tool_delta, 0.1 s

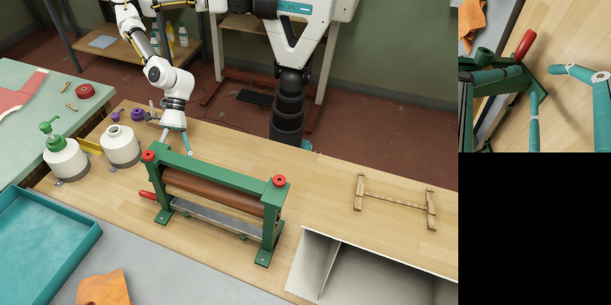R -236 772 606, -18 69 -70, 28 72 64, 47, tips 0 -30 199, 27 15 200, -25 14 199. Base. Camera 830, -4 75 66, 100 5 0

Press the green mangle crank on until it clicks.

R500500499500500500499t500501500i499499500m500501500 B500500500
